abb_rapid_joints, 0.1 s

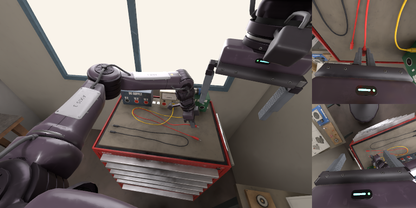R joints 160 13 -114 98 -80 66 165, 375 -34 407, 0 0 -100, 0 100 0, 110. L joints 92 21 -104 72 -60 18 63, 581 24 57, 2 -37 -93, 99 14 -4, 11. Torso joints 845. Base. Camera 132 34 589, 66 31 -69, 42 -91 0
T_ROB_R: MoveAbsJ [159.6,12.9,-113.6,97.6,-80.3,65.7,165.3], vmax, fine, tool0;
T_ROB_R: g_MoveTo 110.0;
T_ROB_L: MoveAbsJ [92.0,21.5,-103.6,72.0,-59.7,18.2,63.1], vmax, fine, tool0;
T_ROB_L: g_MoveTo 10.7;
Set_torso [845.3];
Set_base [0.0,0.0,0.0];

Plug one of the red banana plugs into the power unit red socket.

T_ROB_R: MoveAbsJ [159.6,12.9,-113.7,97.5,-80.4,65.8,165.2], vmax, fine, tool0;
T_ROB_L: MoveAbsJ [91.5,28.5,-100.2,77.5,-61.5,14.6,72.5], vmax, fine, tool0;
T_ROB_L: g_MoveTo 0.0;
Set_base [-0.1,0.0,0.0];
